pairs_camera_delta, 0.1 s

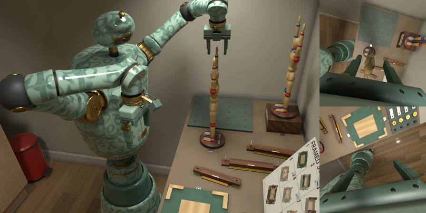R -66 85 887, 8 84 54, -39 52 -75, 110. L 256 -246 1247, 12 73 67, 97 7 -25, 60. Base. Camera 953, -7 -84 -54

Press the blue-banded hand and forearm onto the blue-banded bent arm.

R: position x=+0 y=+0 z=+0 | L: position x=+0 y=-2 z=-2 rotation rx=+0.1 ry=+0.0 rz=-0.1 | base forward=+0 left=+0 turn_left=+0.0
